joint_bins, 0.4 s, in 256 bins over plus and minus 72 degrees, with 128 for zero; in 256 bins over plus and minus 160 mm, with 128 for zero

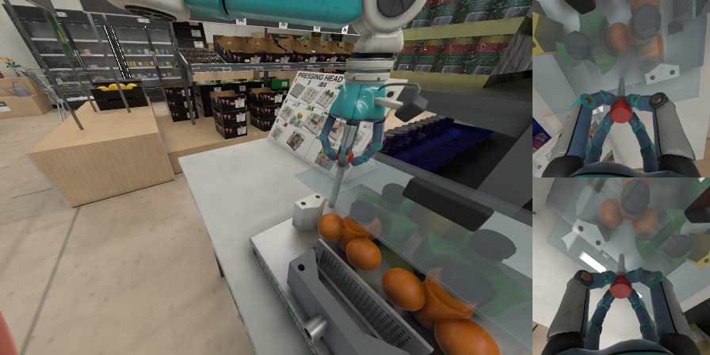R joints 57 52 -57 127 77 -98 114, 343 -194 979, -1 0 -100, 84 -54 -1, 24, tips 0 -19 122, 19 0 122, 0 18 122, -19 0 122. L joints 81 29 -77 81 -94 83 -112, 485 65 975, 0 -1 -100, -100 1 0, 24, tips 0 18 122, 18 0 122, 0 -19 122, -19 0 122. Torso joints 518. Base. Head 30 34. Camera 153 44 1131, 72 41 -56, 50 -87 0

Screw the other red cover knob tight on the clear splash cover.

126 127 130 128 127 126 160 18 128 128 128 128 128 128 128 128 128 128 128 128 129 128 127 127 129 128 94 19 128 128 128 128 128 128 128 128 128 128 128 128 128 128 128 128 128 128
